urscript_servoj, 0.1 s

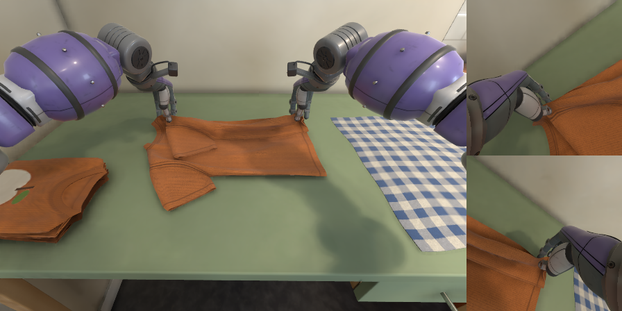R joints 124 30 -75 63 61 -69 34, 745 -182 849, 0 0 -100, 100 -1 0, 0, tips 17 44 122, 25 57 125, 4 58 125, -12 53 122. L joints 123 29 -74 61 61 -69 32, 749 181 848, 0 0 -100, -100 1 0, 1, tips 18 -40 124, 26 -56 126, 4 -55 125, -12 -51 122. Torso joints 242. Base. Head 0 39. Camera 220 0 1134, 78 0 -63, 0 -100 0
servoj([2.1589, 0.5165, -1.3106, 1.0956, 1.0620, -1.2023, 0.6003]) # right
rq_move(255) # right
set_thumb([0.017, 0.044, 0.122]) # right
set_index([0.025, 0.057, 0.125]) # right
set_middle([0.004, 0.058, 0.125]) # right
set_ring([-0.012, 0.053, 0.122]) # right
servoj([2.1501, 0.5031, -1.2901, 1.0676, 1.0609, -1.1960, 0.5662]) # left
rq_move(253) # left
set_thumb([0.018, -0.040, 0.124]) # left
set_index([0.026, -0.056, 0.126]) # left
set_middle([0.004, -0.055, 0.125]) # left
set_ring([-0.012, -0.051, 0.122]) # left
set_torso([0.242])
set_base([0.000, 0.000, 0.0000])
set_head([-0.0022, 0.6801])

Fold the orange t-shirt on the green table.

servoj([2.1488, 0.4534, -1.3058, 0.9618, 1.0618, -1.1510, 0.5370]) # right
set_thumb([0.019, 0.070, 0.109]) # right
set_index([0.020, 0.040, 0.117]) # right
set_middle([0.004, 0.050, 0.121]) # right
servoj([2.1425, 0.4358, -1.2852, 0.9274, 1.0613, -1.1440, 0.5006]) # left
rq_move(255) # left
set_thumb([0.020, -0.071, 0.108]) # left
set_index([0.019, -0.037, 0.117]) # left
set_middle([0.004, -0.047, 0.121]) # left
set_ring([-0.012, -0.049, 0.121]) # left
